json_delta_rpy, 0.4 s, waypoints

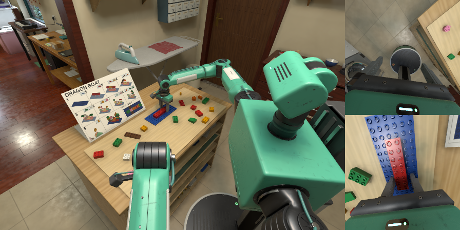R 483 -538 32, 0 0 -100, 84 -54 0, 43. L 413 176 252, 0 0 -100, 10 -99 0, 110. Base. Camera 354 414 792, 6 -76 -65, -99 -10 3

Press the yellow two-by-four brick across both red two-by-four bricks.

{"right": {"position": {"x": 0.6, "y": 1.1, "z": 22.2}, "rotation": {"roll": 0.0, "pitch": 0.1, "yaw": -0.5}, "grip": 0.45}, "left": {"position": {"x": -0.5, "y": 0.2, "z": 0.2}, "rotation": {"roll": -0.1, "pitch": 0.0, "yaw": 0.0}}, "base": {"forward": -0.1, "left": 0.0, "turn_left": 0.0}}
